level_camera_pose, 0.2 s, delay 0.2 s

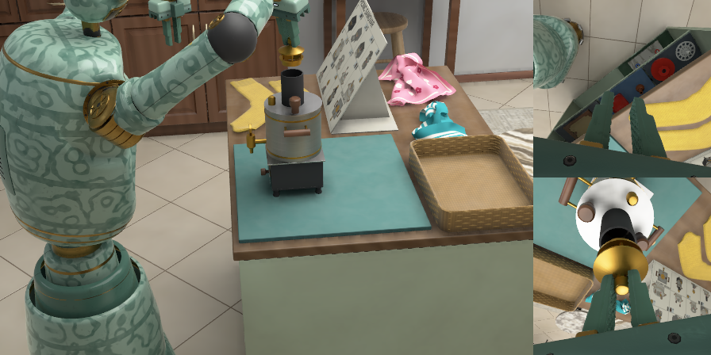R 28 633 1678, 17 97 20, -76 -1 65, 14. L -294 767 2073, -1 100 0, 74 1 68, 19. Base. Camera 1024, -2 51 86, 100 4 0
R507658670517597520424499565014 L426692768499600500574501568019 B500500500

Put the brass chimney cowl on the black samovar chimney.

R507659669517597520424499565000
